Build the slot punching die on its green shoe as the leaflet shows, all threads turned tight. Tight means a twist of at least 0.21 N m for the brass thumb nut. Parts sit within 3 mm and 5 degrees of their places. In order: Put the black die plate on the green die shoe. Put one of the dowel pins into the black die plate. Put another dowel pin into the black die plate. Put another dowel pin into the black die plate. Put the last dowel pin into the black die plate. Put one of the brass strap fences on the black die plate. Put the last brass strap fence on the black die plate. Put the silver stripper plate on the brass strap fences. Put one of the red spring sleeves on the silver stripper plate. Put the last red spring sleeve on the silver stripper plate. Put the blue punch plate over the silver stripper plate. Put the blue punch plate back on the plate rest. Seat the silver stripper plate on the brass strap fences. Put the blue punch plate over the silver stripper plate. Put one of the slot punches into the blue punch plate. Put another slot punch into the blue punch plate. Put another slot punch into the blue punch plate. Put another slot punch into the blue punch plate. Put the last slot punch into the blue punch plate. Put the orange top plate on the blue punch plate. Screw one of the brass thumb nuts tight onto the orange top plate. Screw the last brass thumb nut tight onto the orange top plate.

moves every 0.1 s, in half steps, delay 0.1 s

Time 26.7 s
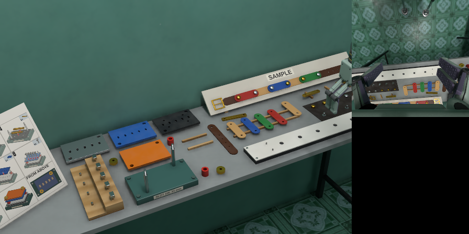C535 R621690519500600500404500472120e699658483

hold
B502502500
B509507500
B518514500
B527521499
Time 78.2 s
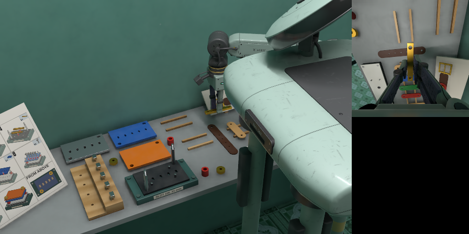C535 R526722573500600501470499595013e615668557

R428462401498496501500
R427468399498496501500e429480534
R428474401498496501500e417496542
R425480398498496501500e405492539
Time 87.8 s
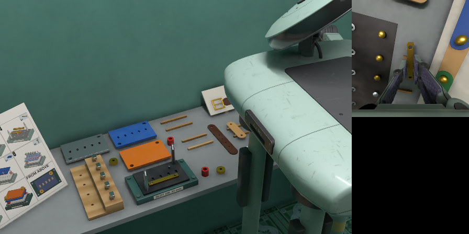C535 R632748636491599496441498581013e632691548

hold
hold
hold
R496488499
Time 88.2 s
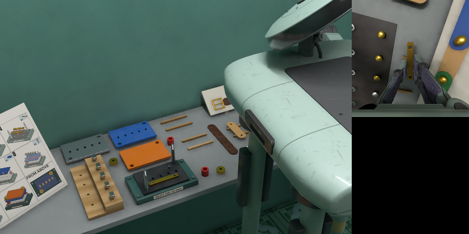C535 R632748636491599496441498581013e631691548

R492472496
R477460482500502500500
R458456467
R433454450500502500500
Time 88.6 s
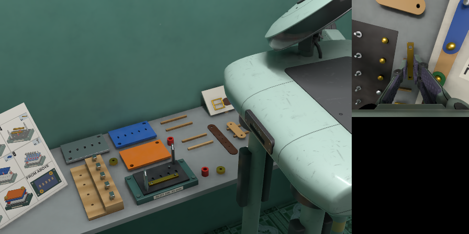C535 R627741633491600497442497581013e634688545

R417452439500504500500
R411452432499504498500
R406454430498504501500
R406458430498504501500
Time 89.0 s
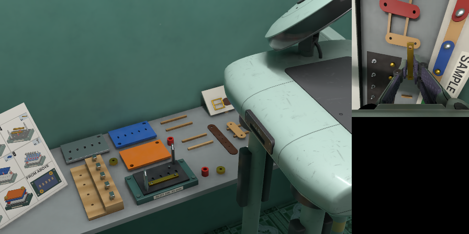C535 R608731619492600498444498583013e640682535

R403458428498504501500
R403460428497504499500
R404464430499504498500
R401464427500504500500
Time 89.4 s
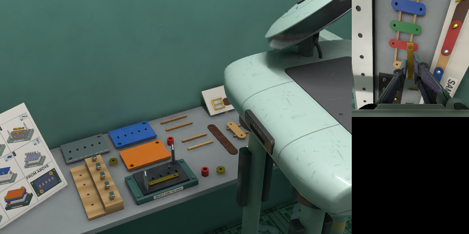C535 R588723604494600498446499584013e641676531

R401464427498504501500
R403466428498504501500
R401468427500504500500
R401470427500504500500
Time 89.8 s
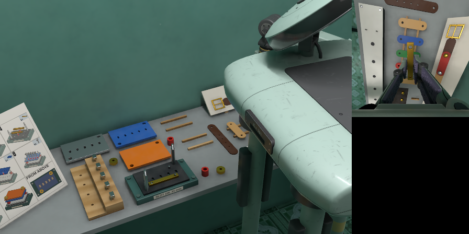C535 R567716588495600499449499586013e639669531

R398470426498504501500e467452521
R399472428497504499500e461462534
R401472427499504498500e457484550
R399476428500504500500e450494560
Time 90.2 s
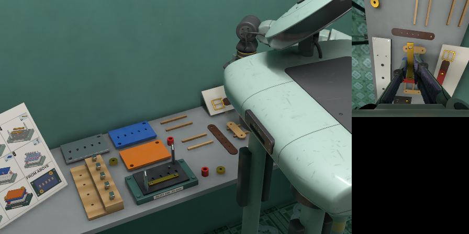C535 R546710572497600499452499587013e631661538

R401478429500504500500e441494565
R398480426500504500500e426502577
R398482426500504500500e413496575
R401486427497504499500e401492570
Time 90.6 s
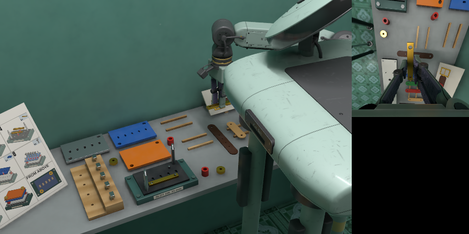C535 R525706556498600500454499589013e615660553

R399488423497504499500e388496568
R398494424500504500500e379496560
R401498427500504500500e370502553
R401506427500504500500e365506544
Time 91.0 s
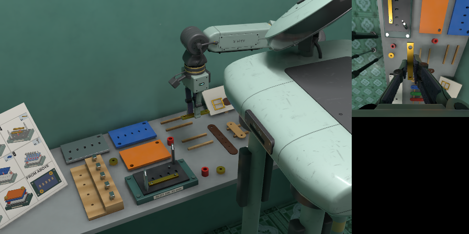C535 R503705540499600499457500590013e589658566

R401514427500504500500e361510532
R403530428500504500500e361514520
R409544435500504500500e370526513
R426566448501504502500e395532507
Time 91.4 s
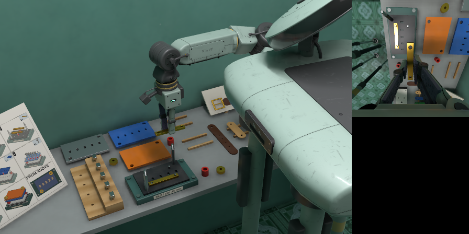C535 R483711525501600500460501592013e559661571

R448582464501502502500e432532505
R475596481
R491600492
R498582501
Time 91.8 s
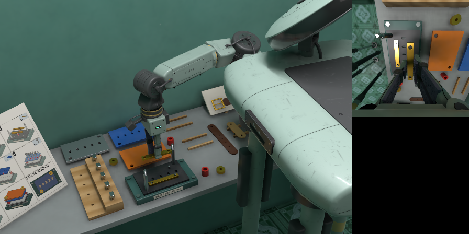C535 R476730519501600500461500592013e549669573

R501556502
R501528502
R501510502
hold
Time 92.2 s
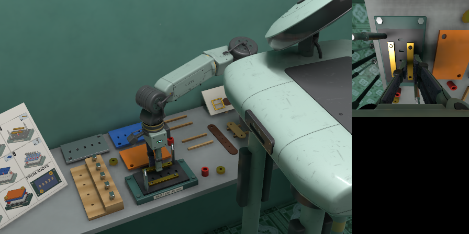C535 R476738520500600500461500592013e548672574

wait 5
R498502501
R498504501499500498500
R498508501
R500510500
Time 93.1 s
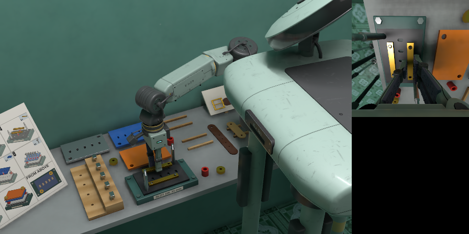C535 R475739520501600500461501592013e548673574

R500512500
R502514499
R500498500
hold
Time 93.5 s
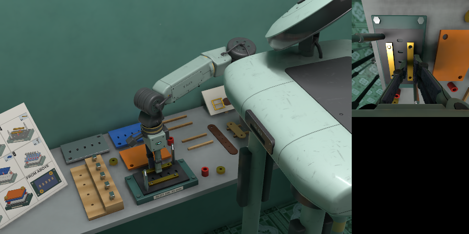C535 R475740520502600500460500592013e547673574

hold
R502500499
hold
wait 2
R500502500
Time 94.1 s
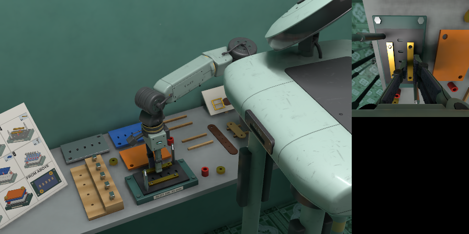C535 R475739520501600500461501592013e548673574

R500504500
R501502502
hold
hold
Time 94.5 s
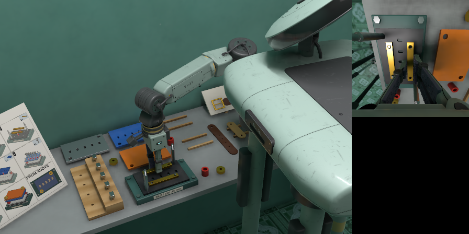C535 R476740520501600500461501592013e548673574

R497500499
R499500496
hold
hold
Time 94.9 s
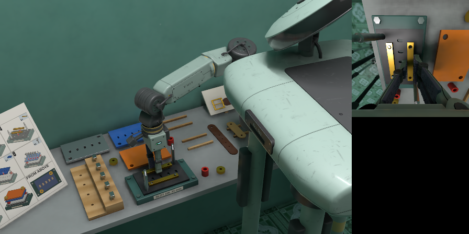C535 R475740520501600500461501592013e547673574

R502500499
R504500501
hold
R501498502
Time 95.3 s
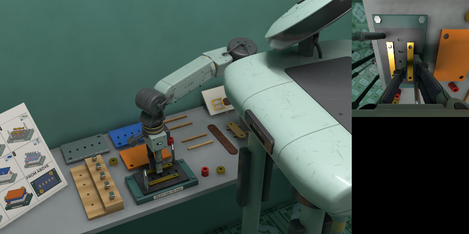C535 R476740520501600500461501592013e548673574

R499500503
R497500503
hold
hold
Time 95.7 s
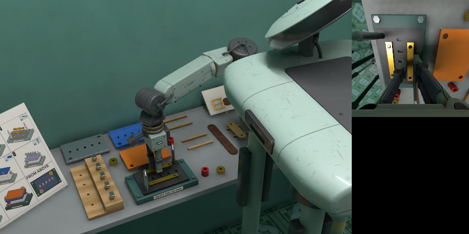C535 R476740520501600500461501592013e548673574

hold
R500502500
R500506500
R500508500
hold
R500502500
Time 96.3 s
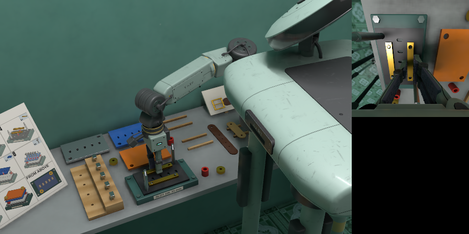C535 R476741520501600500461501592013e548673574

hold
hold
R500500500500500500510
hold
hold
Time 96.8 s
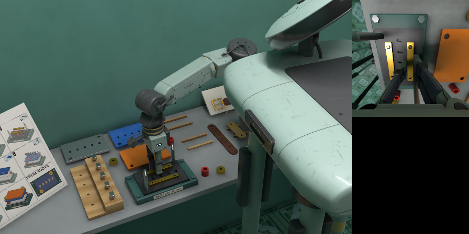C535 R476741520501600500461501592016e548674574

hold
hold
hold
R499480503
R493458504500500500540
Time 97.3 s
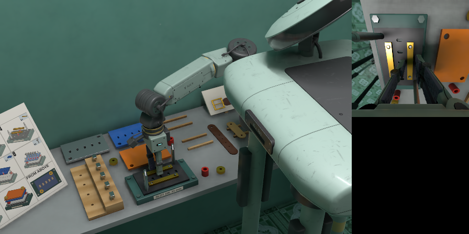C535 R476741520501600500461501592023e548673574

R475448514502500499540
R454448527502500499540
R429460542500500500540
R412470554500500500540
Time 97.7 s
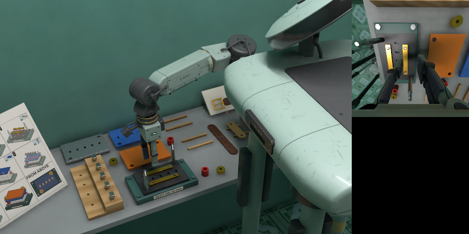C535 R469730524501600500461500592043e544669572

R404482561501500502540
R400492562501500502540
R400502560501500502540
R401508559501500502535
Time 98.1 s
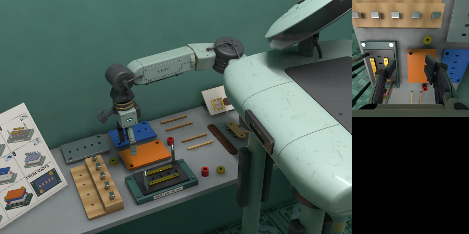C535 R448726537501600499461501592078e530671568

R401516559
R400522562
R403532559
R408540555
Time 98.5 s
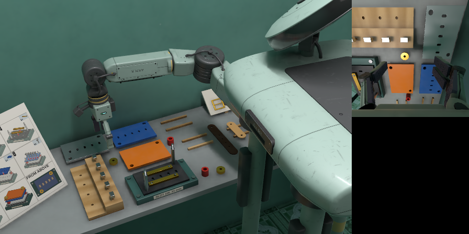C535 R427730550501600499461501592109e514676560

R417552550
R431560541
R454556527
R478546516
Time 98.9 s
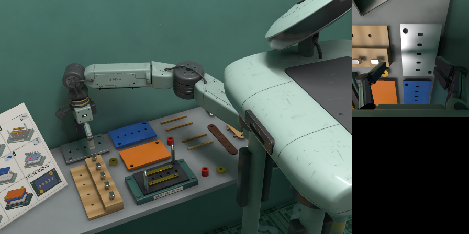C535 R411740559501600499461502592109e500685550

R492526507
hold
hold
hold
